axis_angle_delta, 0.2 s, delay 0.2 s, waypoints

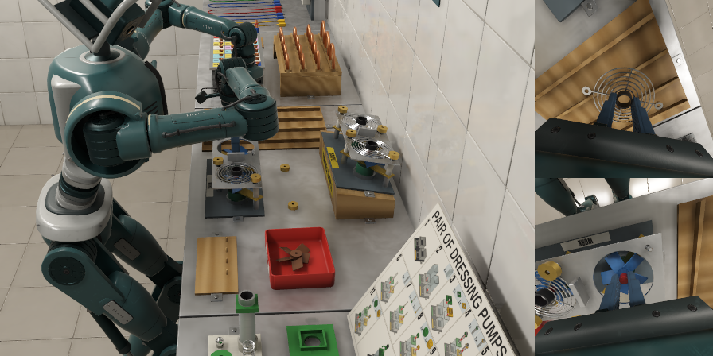R 331 84 84, 1 -2 -100, 5 100 -2, 15. L 375 329 92, -1 1 -100, -66 75 1, 27. Base. Camera 223 -1543 942, 10 86 -51, 99 -12 0

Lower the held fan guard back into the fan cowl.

right position: 0.0 0.0 -1.2; rotation: 0.03 -1.00 -0.03 0.3; gripper: 0.1
left position: 0.0 0.0 0.1; rotation: -0.90 -0.29 0.33 0.3; gripper: 0.0
base: 0.0 0.0 0.0
